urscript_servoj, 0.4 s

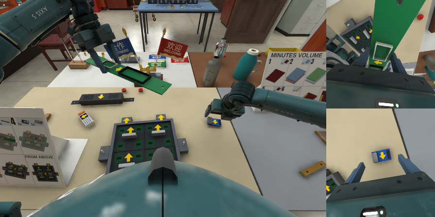R joints 66 57 -83 113 -125 76 70, 467 -252 78, 32 -6 -95, -18 -98 0, 96. L joints 92 33 -74 66 -76 106 96, 537 191 291, -19 -27 -94, 85 -53 -1, 57. Torso joints 394. Base. Head 0 49. Camera 108 0 539, 66 0 -75, 0 -100 0
servoj([1.1523, 0.9932, -1.4444, 1.9787, -2.1837, 1.3325, 1.2268]) # right
rq_move(34) # right
servoj([1.6052, 0.5772, -1.2847, 1.1445, -1.3249, 1.8585, 1.6676]) # left
rq_move(122) # left
set_torso([0.394])
set_base([0.000, 0.000, 0.0000])
set_head([-0.0021, 0.8483])

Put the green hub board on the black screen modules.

servoj([1.1394, 0.9869, -1.4519, 1.9593, -2.1991, 1.3107, 1.2209]) # right
servoj([1.6090, 0.4277, -1.4691, 1.1011, -1.2905, 1.8472, 1.1520]) # left
rq_move(145) # left
set_torso([0.397])
